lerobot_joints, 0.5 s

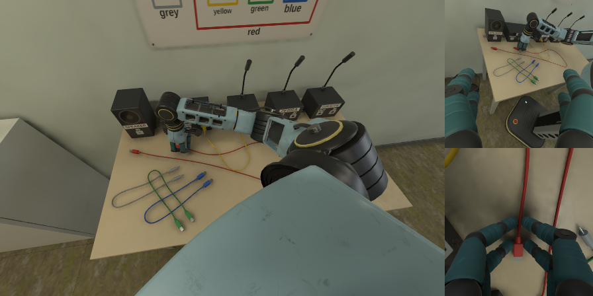R joints 39 35 -45 94 50 -99 -87, 486 -206 17, 1 0 -100, -58 81 -1, 4, tips 18 -9 131, 19 11 131, -19 14 132, -19 -15 132. L joints 88 119 -71 126 -26 73 -132, 325 296 361, 31 -81 -49, -81 -49 31, 112, tips 19 66 131, 19 -66 131, -19 -66 131, -19 66 131. Torso joints 650. Base. Head -45 56. Camera 102 -49 579, 39 -40 -83, -71 -71 0
{"right_j1.pos": 38.5, "right_j2.pos": 35.1, "right_j3.pos": -45.1, "right_j4.pos": 93.8, "right_j5.pos": 49.7, "right_j6.pos": -99.0, "right_j7.pos": -87.1, "right_grip.pos": 4, "right_thumb_x.pos": 18.4, "right_thumb_y.pos": -9.4, "right_thumb_z.pos": 131.1, "right_index_x.pos": 18.6, "right_index_y.pos": 10.9, "right_index_z.pos": 130.8, "right_middle_x.pos": -18.6, "right_middle_y.pos": 13.6, "right_middle_z.pos": 131.8, "right_ring_x.pos": -18.6, "right_ring_y.pos": -15.2, "right_ring_z.pos": 131.9, "left_j1.pos": 88.4, "left_j2.pos": 119.0, "left_j3.pos": -70.6, "left_j4.pos": 125.6, "left_j5.pos": -26.0, "left_j6.pos": 73.2, "left_j7.pos": -131.9, "left_grip.pos": 100, "left_thumb_x.pos": 18.6, "left_thumb_y.pos": 66.1, "left_thumb_z.pos": 131.0, "left_index_x.pos": 18.6, "left_index_y.pos": -66.2, "left_index_z.pos": 131.0, "left_middle_x.pos": -18.6, "left_middle_y.pos": -66.2, "left_middle_z.pos": 131.0, "left_ring_x.pos": -18.6, "left_ring_y.pos": 66.2, "left_ring_z.pos": 131.0, "t1.pos": 650.5, "forward.pos": 0.0, "left.pos": 0.0, "turn_left.pos": 0.0, "pan.pos": -45.1, "tilt.pos": 56.0}

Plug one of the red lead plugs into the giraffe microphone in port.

{"right_j1.pos": 38.5, "right_j2.pos": 35.1, "right_j3.pos": -45.1, "right_j4.pos": 93.8, "right_j5.pos": 49.6, "right_j6.pos": -99.0, "right_j7.pos": -87.1, "right_grip.pos": 0, "right_thumb_x.pos": 18.3, "right_thumb_y.pos": 0.1, "right_thumb_z.pos": 131.0, "right_index_x.pos": 18.6, "right_index_y.pos": 4.0, "right_index_z.pos": 131.3, "right_middle_x.pos": -18.6, "right_middle_y.pos": 14.1, "right_middle_z.pos": 130.6, "right_ring_x.pos": -18.6, "right_ring_y.pos": -14.4, "right_ring_z.pos": 130.7, "left_j1.pos": 88.4, "left_j2.pos": 119.0, "left_j3.pos": -70.6, "left_j4.pos": 125.6, "left_j5.pos": -26.0, "left_j6.pos": 73.2, "left_j7.pos": -131.9, "left_grip.pos": 100, "left_thumb_x.pos": 18.6, "left_thumb_y.pos": 66.1, "left_thumb_z.pos": 131.0, "left_index_x.pos": 18.6, "left_index_y.pos": -66.2, "left_index_z.pos": 131.0, "left_middle_x.pos": -18.6, "left_middle_y.pos": -66.2, "left_middle_z.pos": 131.0, "left_ring_x.pos": -18.6, "left_ring_y.pos": 66.2, "left_ring_z.pos": 131.0, "t1.pos": 650.5, "forward.pos": 0.0, "left.pos": 0.0, "turn_left.pos": 0.0, "pan.pos": -45.0, "tilt.pos": 56.0}
